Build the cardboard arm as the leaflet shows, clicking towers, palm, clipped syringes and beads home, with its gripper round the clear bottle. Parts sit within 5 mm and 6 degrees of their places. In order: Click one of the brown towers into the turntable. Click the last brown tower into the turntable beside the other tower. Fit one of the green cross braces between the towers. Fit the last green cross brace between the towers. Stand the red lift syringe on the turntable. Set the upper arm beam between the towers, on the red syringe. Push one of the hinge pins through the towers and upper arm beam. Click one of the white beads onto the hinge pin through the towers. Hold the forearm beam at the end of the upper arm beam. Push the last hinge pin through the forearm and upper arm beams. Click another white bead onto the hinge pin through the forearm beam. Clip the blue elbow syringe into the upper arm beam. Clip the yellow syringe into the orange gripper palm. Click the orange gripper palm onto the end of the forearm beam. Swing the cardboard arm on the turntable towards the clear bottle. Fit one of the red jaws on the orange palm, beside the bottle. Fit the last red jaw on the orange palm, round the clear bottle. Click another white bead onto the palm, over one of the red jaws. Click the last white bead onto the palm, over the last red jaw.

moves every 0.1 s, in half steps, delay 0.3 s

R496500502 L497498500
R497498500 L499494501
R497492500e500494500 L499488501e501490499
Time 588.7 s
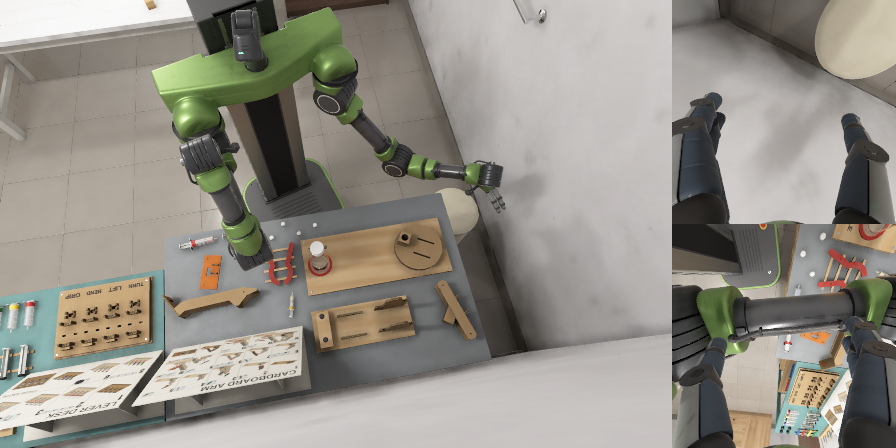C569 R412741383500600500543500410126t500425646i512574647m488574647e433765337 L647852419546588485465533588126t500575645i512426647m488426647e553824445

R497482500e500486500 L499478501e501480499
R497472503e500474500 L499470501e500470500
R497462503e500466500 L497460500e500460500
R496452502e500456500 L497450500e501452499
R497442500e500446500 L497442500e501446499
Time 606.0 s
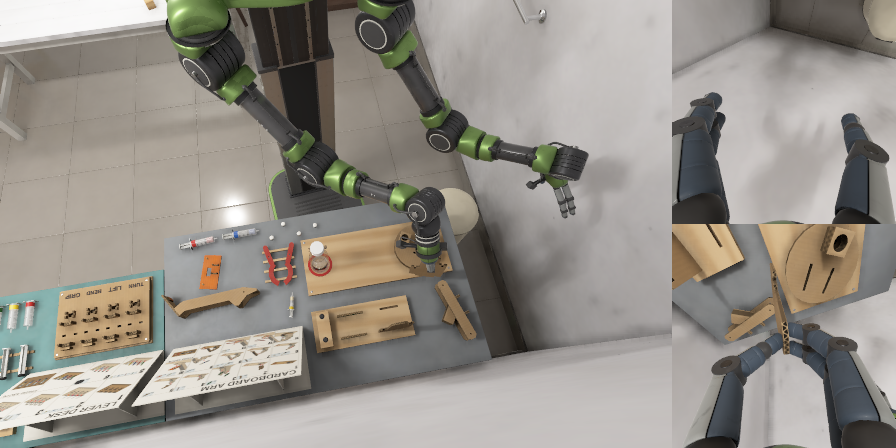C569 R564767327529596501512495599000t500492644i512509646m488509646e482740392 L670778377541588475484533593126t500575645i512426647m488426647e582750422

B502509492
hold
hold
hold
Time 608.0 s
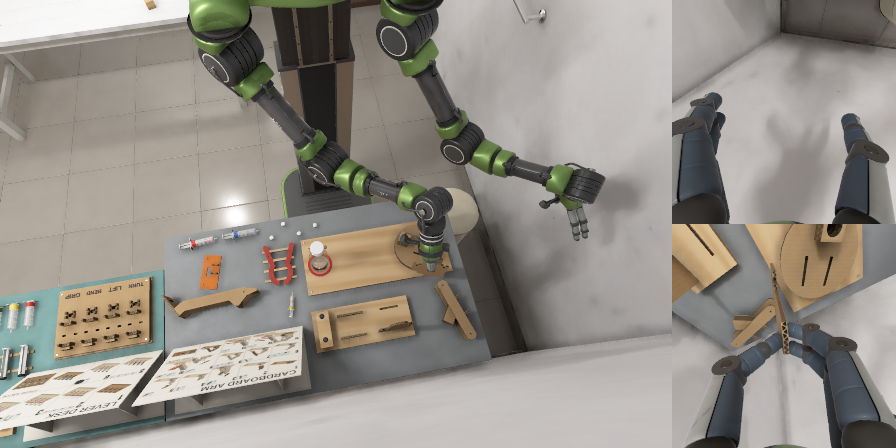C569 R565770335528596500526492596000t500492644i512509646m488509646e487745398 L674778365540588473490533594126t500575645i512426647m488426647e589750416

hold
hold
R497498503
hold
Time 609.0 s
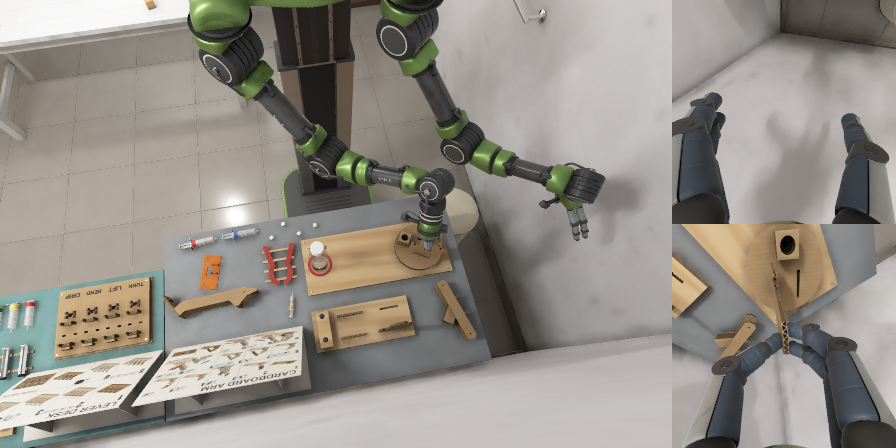C569 R566773347526597502532489594000t500492644i512509646m488509646e488748404 L674778365540588473490533594126t500575645i512426647m488426647e589750415

hold
hold
R497498503
hold
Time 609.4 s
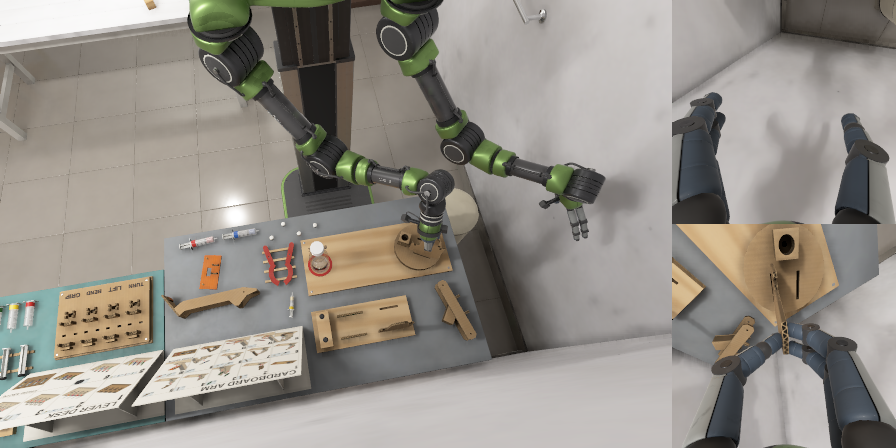C569 R567776348526597502532489594000t500492644i512509646m488508646e487749404 L674778365540588473490533594126t500575645i512426647m488426647e589750415

hold
R496502502
R496504499
R496508499
R497508500
hold
R497502503
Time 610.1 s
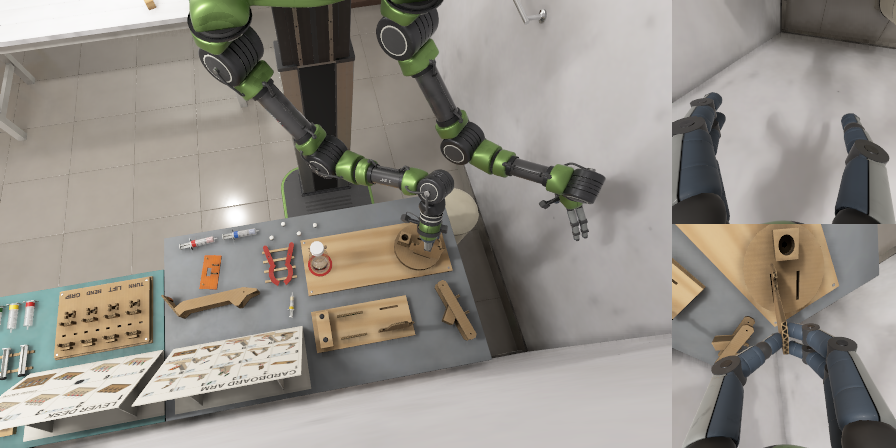C569 R567777348526597502532489594000t500492644i512509646m488508646e487749404 L674778365540588473490533594126t500575645i512426647m488426647e589750415

hold
hold
R496508502
R497516500
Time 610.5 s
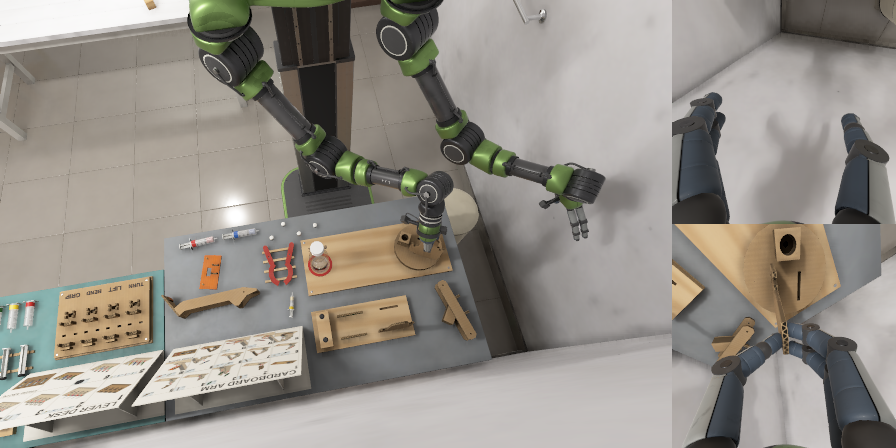C569 R567778347526597502532489594000t500492644i512509646m488508646e487749404 L674778365540588473490533594126t500575645i512426647m488426647e589750415

R497520500
R499516501
hold
R497506503
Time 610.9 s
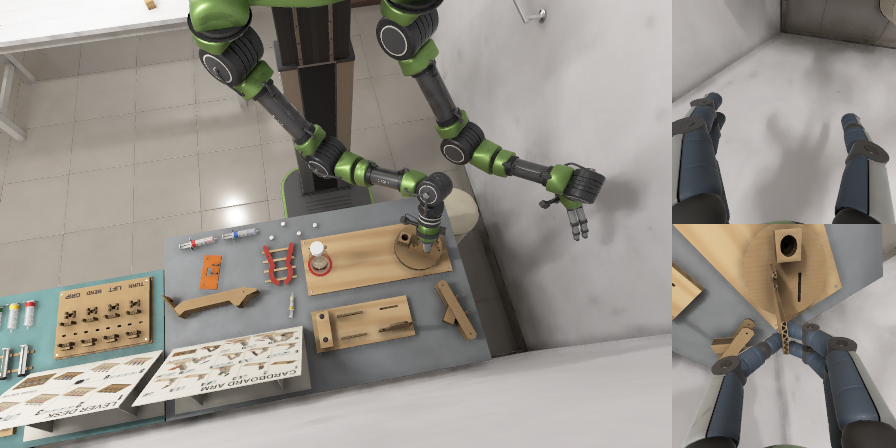C569 R567780347526597503532489594000t500492644i512509646m488509646e486750405 L674778365540588473490533594126t500575645i512426647m488426647e589750415

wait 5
Rt500513494i500487494m500487494
Rt500499500i500499500m500499500
Rt500499500i500501500m500501500
Rt500498500i500503500m500503500
Rt500497500i500504500m500504500
Rt500492500i500508500m500508500
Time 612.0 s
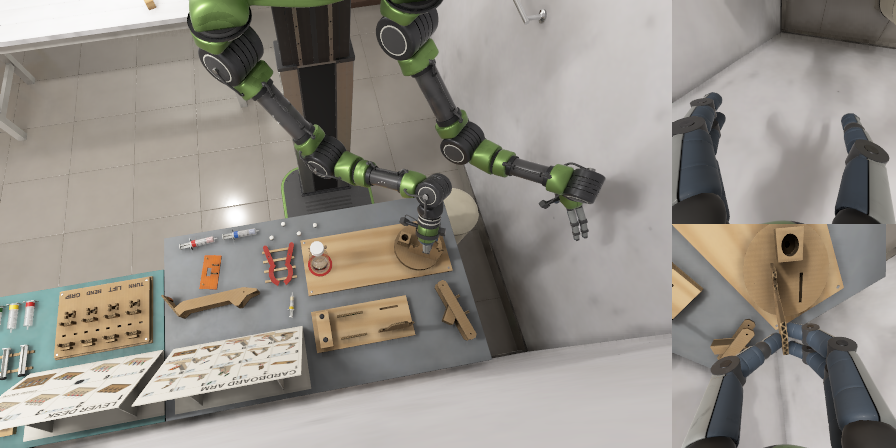C569 R567781347526596502532489594002t500490645i512509646m488509646e486750405 L674778365540588473490533594126t500575645i512426647m488426647e589750415

Rt500491500
Rt500494501i500505501m500505501
Rm500503501
hold
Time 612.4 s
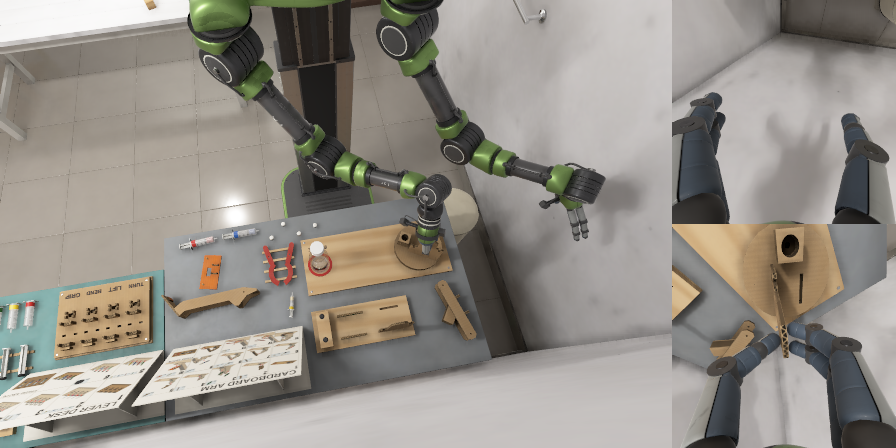C569 R567782347526597503532489594013t500484645i512515646m488515646e486750405 L674778365540588473490533594126t500575645i512426647m488426647e589750415

Ri500501500
hold
R496490502
R490474502
R485460492499498499500
R485452475500494497500
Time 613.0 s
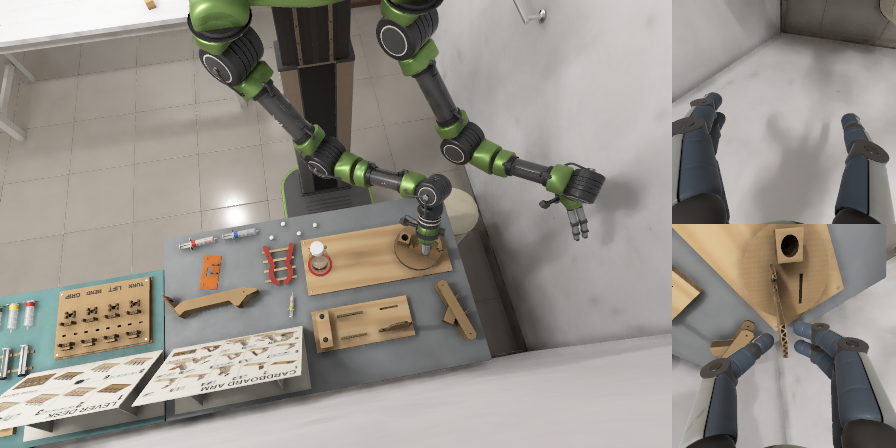C569 R567781347526597502532489594022t500480646i512519647m488519647e486750405 L674778365540588473490533594126t500575645i512426647m488426647e589750415

R481454450503490497500
R476462422503484497500
R470474400504478496500
R462484384504472496500
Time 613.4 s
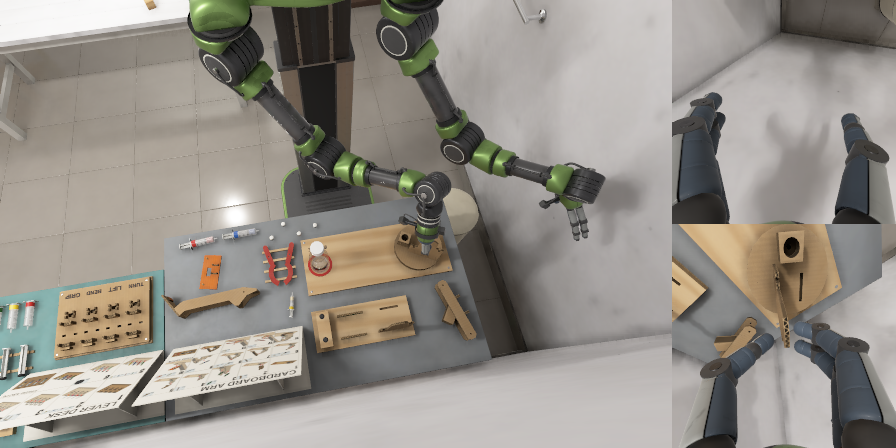C569 R565775345527596503530489595022t500480646i512519647m488519647e486749402 L674778365540588473490533594126t500575645i512426647m488426647e589750415

R454494378503468494500
R449502375502466491500
R443504378501468490500
R439506380498470487500
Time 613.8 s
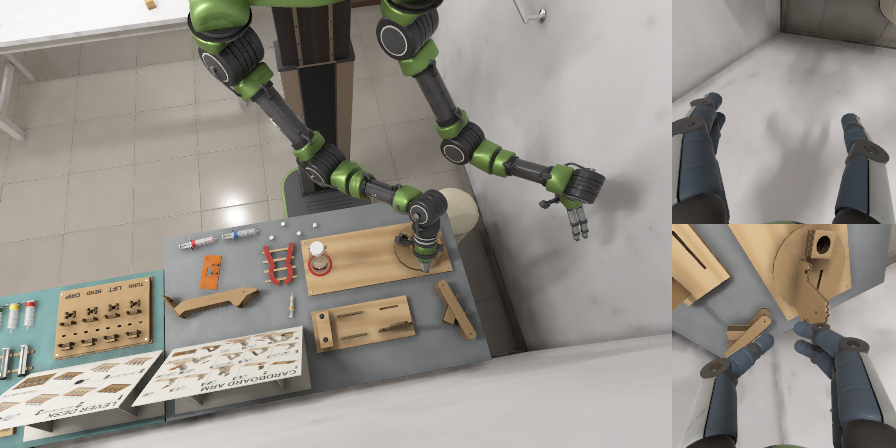C569 R560771328528596509517486597022t500480646i512519647m488519647e484743391 L674778365540588473490533594126t500575645i512426647m488426647e589750415

R433506383495472487500
R429508384492472485500
R425514392492476485500
R422522402492480485500
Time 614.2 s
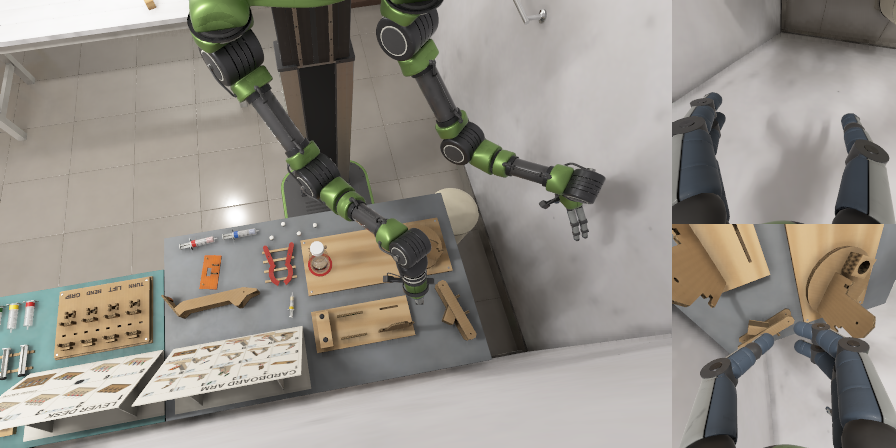C569 R551772307530594516497484599022t500480646i512519647m488519647e478737378 L674778365540588473490533594126t500575645i512426647m488426647e589750416

R434522427494486489500
R457516458495492493500
hold
hold
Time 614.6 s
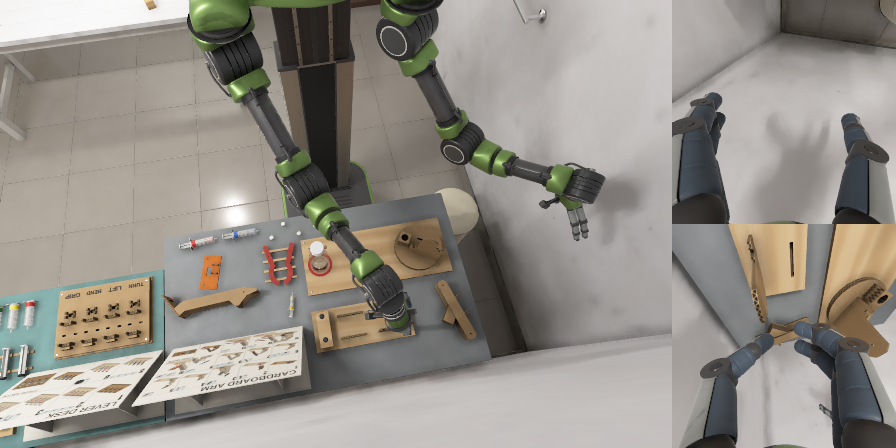C569 R539775288535592517482489598022t500480646i512519647m488519647e471732369 L674778365540588473490533594126t500575645i512426647m488426647e589750416

hold
hold
hold
hold
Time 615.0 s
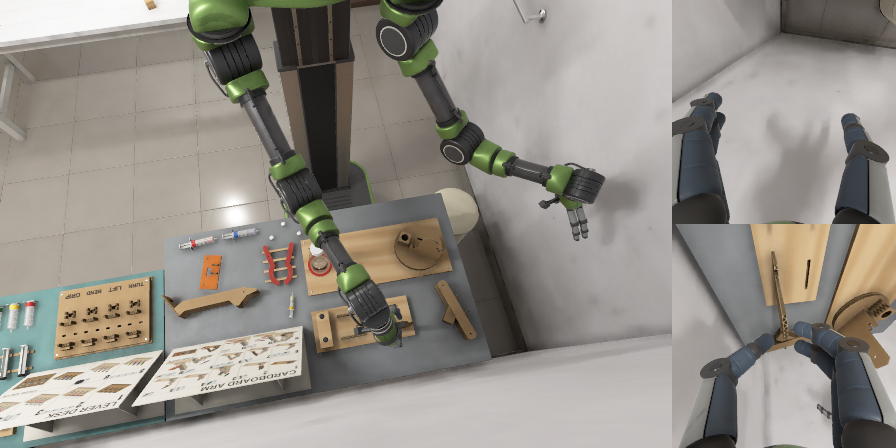C569 R536777285537592517480490597022t500480646i512519647m488519647e469732368 L674778365540588473490533594126t500575645i512426647m488426647e589750416

R505518507500496500500t500501500i500499500m500499500
R512536511501494499500
R515540513
R512532511
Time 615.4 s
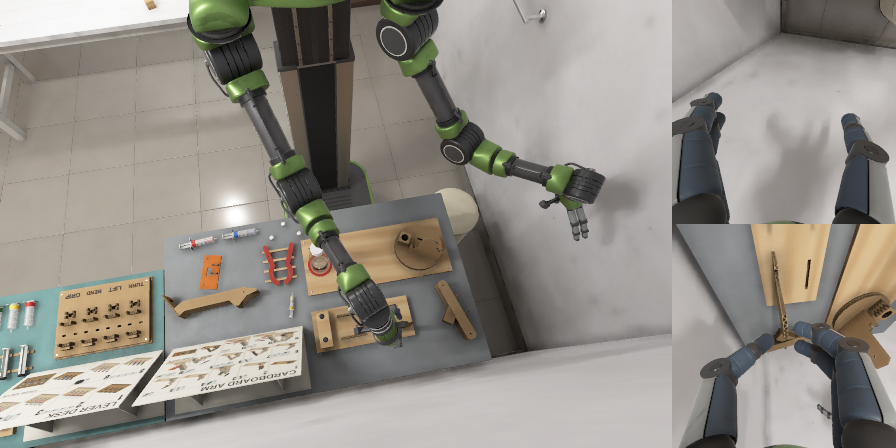C569 R536778285537592517479490597022t500480646i512519647m488519647e469732368 L674778365540588473490533594126t500575645i512426647m488426647e589750416

R506518508
hold
hold
hold
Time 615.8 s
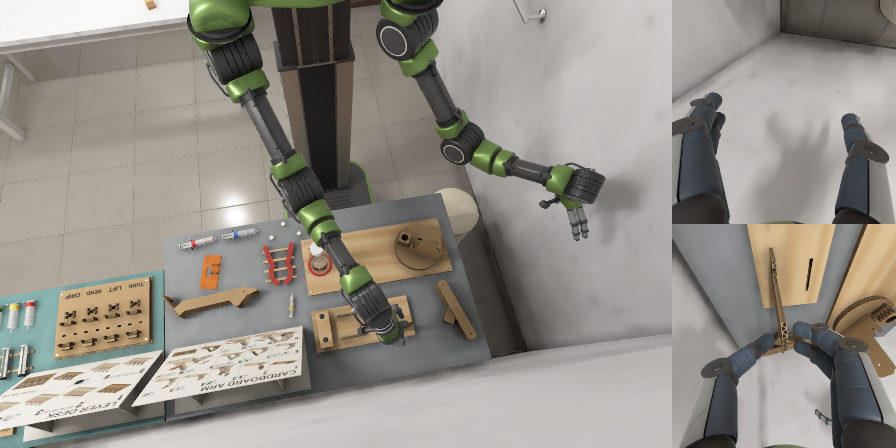C569 R539783286537591518477490597020t500481646i512518646m488518647e470732368 L674778365540588473490533594126t500575645i512426647m488426647e589750416

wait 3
Rt500506500i500495500m500495500
hold
Rt500506500i500495500m500495500
Rt500506500i500495500m500495500
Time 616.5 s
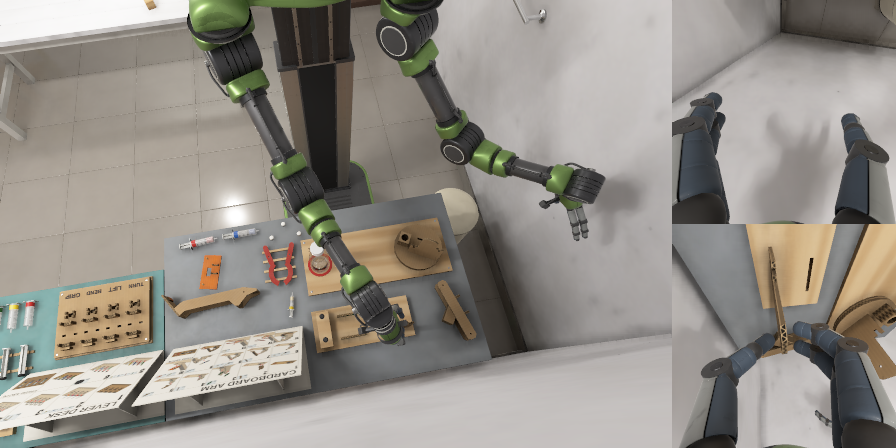C569 R539784286537591518477490597018t500482646i512517647m488517647e470732369 L674778365540588473490533594126t500575645i512426647m488426647e589750416

Rt500506500i500495500m500495500
Rt500506500i500495500m500495500
Rt500501500i500499500m500499500
Rt500512494i500491496m500491496
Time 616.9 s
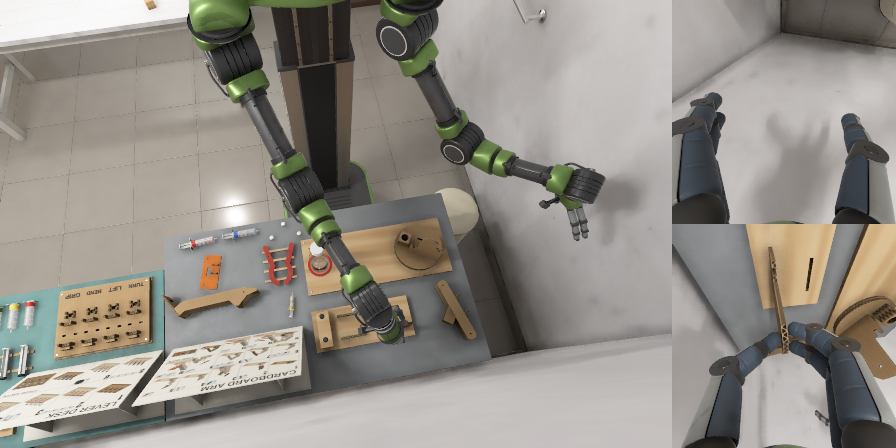C569 R539784286537591518477490597006t500489646i512512647m488511647e470732369 L674778365540588473490533594126t500575645i512426647m488426647e589750416

Rt500523486i500483491m500482491
Rt500530480i500476487m500476487
Rt500528482m500476487
hold
Rm500475487
hold
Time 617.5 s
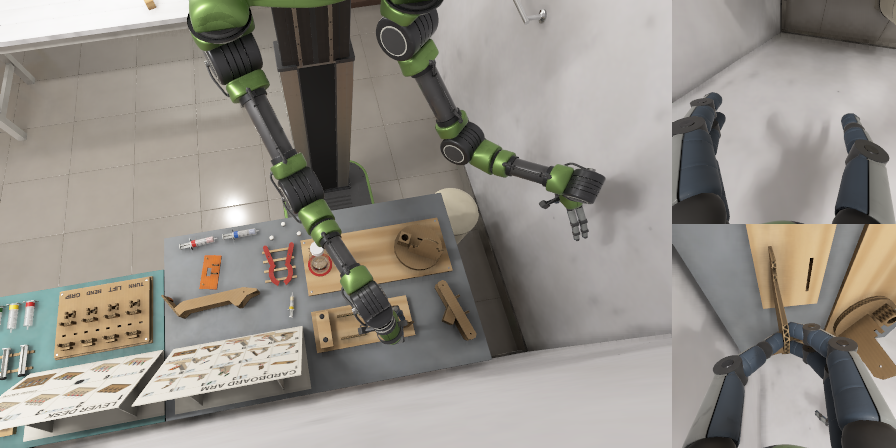C569 R539784286537591518477490597000t500493644i512510646m488510647e470732369 L674778365540588473490533594126t500575645i512426647m488426647e589750416

hold
R499476501
R503454506
R527436527500502500500
R554432554501506501500
R577434578501510501500
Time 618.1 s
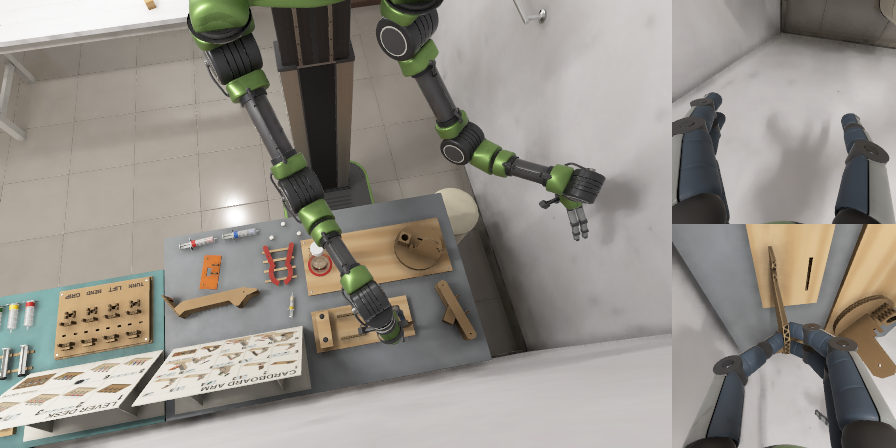C569 R539781286537591518477490597000t500493644i512510646m488510647e471732368 L674778365540588473490533594126t500575645i512426647m488426647e589750416

R591436593501514499500
R593438600501514496500
R590434603501516493500
R587430603501516490500
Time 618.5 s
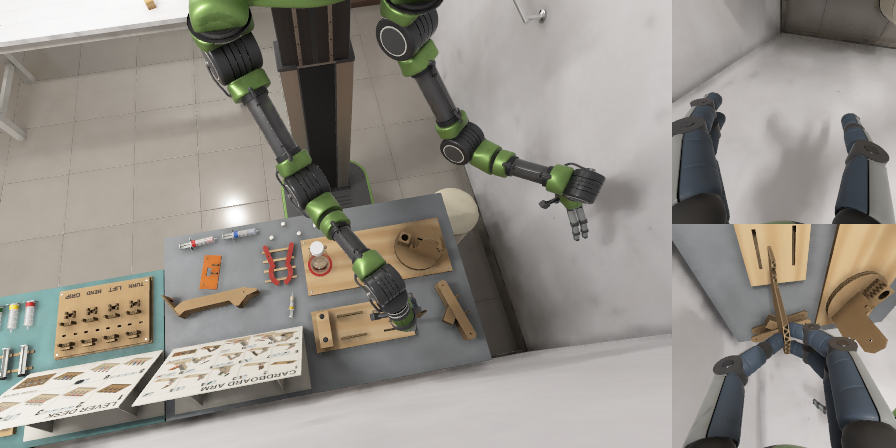C569 R551770297538591517482490598000t500493644i512510646m488510647e476734374 L674778365540588473490533594126t500575645i512426647m488426647e589750416

R584430604502516489500
R579428607502516486500
R575430611502516486500
R567436617502516486500t500526484i500476487m500475486
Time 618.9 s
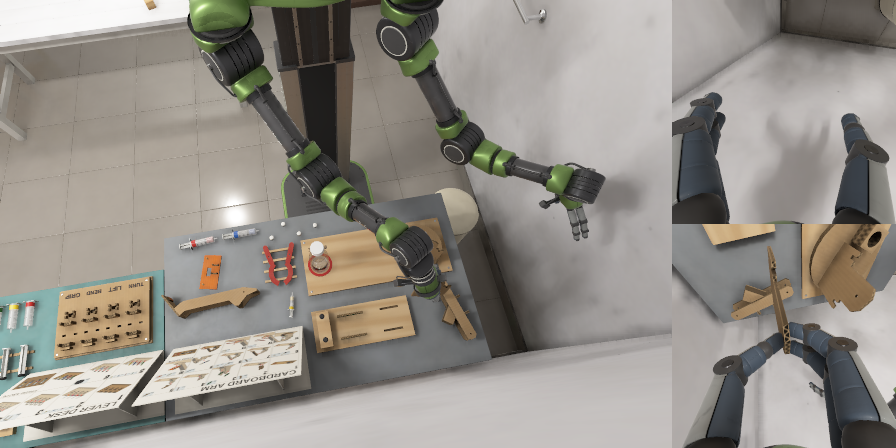C569 R566759314544589513491490599000t500493644i512510646m488510647e483737383 L674778365540588473490533594126t500575645i512426647m488426647e589750416

R558446620504516487500
R544464624505516491500
R526484623506520497500
R497520619505526507500
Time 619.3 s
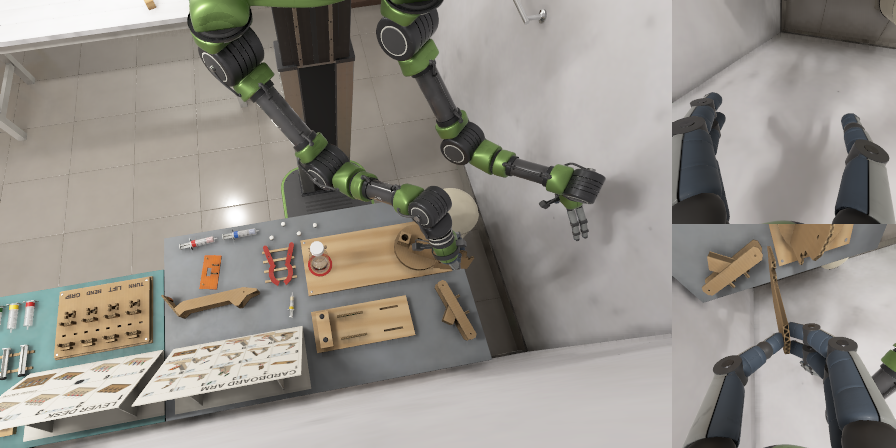C569 R579748333552585509500489599000t500493644i512510646m488509646e489740392 L674778365540588473490533594126t500575645i512426647m488426647e589750415

R470552608504530514500
R446582583501532523500
R433600556500530527500
R448612528500520521500
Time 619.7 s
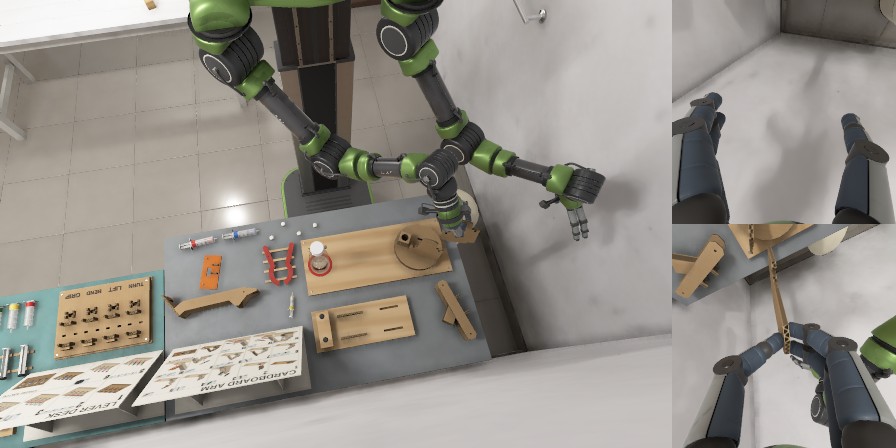C569 R580750353551586504514487598000t500493644i512510646m488509646e490746404 L674778365540588473490533594126t500575645i512426647m488426647e589750415

R468614511
R486582504
R493544502
hold
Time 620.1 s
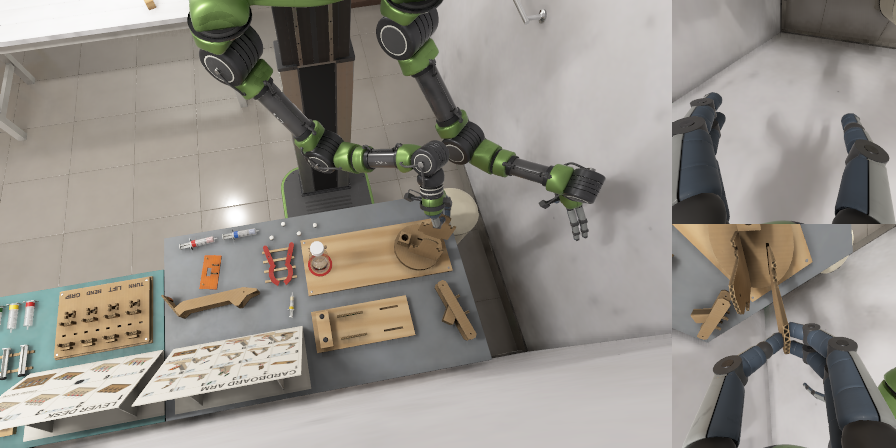C569 R572768360541591498529490595000t500493644i512510646m488509646e484754412 L674778365540588473490533594126t500575645i512426647m488426647e589750415

hold
hold
hold
hold
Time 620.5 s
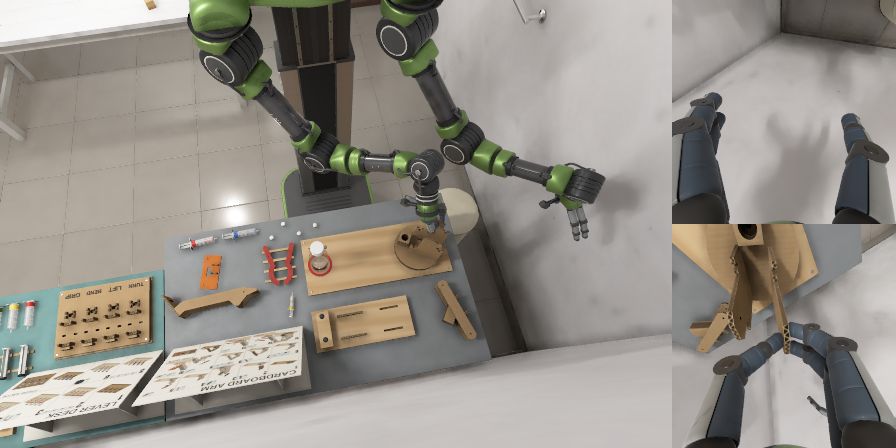C569 R571773360541591498529490595000t500493644i512510646m488509646e482756413 L674778365540588473490533594126t500575645i512426647m488426647e589750415

R499508499503500497500
R498518496506498497500
R497518497
hold
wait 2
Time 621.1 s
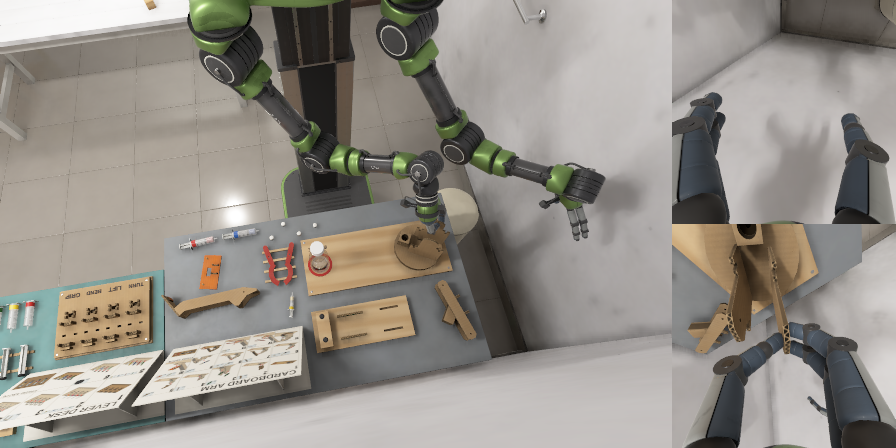C569 R571775360541591499529488595000t500493644i512510646m488509646e482756412 L674778365540588473490533594126t500575645i512426647m488426647e589750415

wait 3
R499504501
R500508500
R501512501t500525485i500475487
R499512501
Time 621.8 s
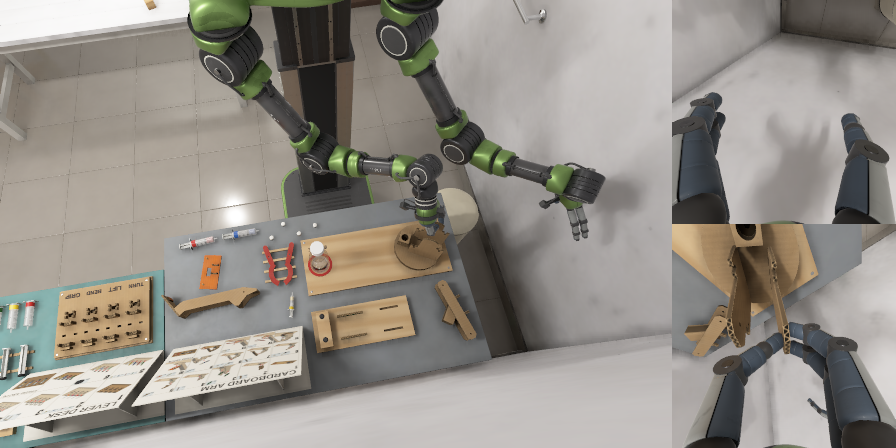C569 R571776359542591500528487595000t500493644i512510646m488509646e481756412 L674778365540588473490533594126t500575645i512426647m488426647e589750415

hold
hold
R499500501
hold
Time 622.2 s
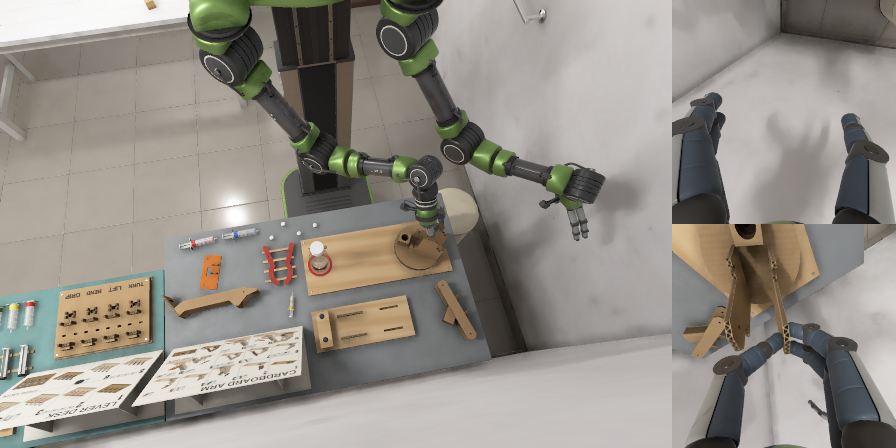C569 R572778359542591500528487595000t500493644i512510646m488509646e481757412 L674778365540588473490533594126t500575645i512426647m488426647e589750415

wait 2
R497506503
R496514502
R496518502
R499516501
